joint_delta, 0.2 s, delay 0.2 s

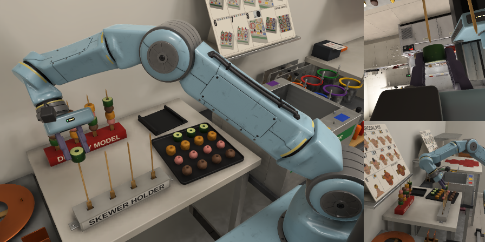R joints -33 53 8 60 -25 123 -5, 462 396 227, -65 -1 -76, 0 -100 0, 31. Torso joints 575. Base. Camera -94 481 669, 67 -47 -57, -57 -82 0

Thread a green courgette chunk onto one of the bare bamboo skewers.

R496526494516535439519495 B500500500
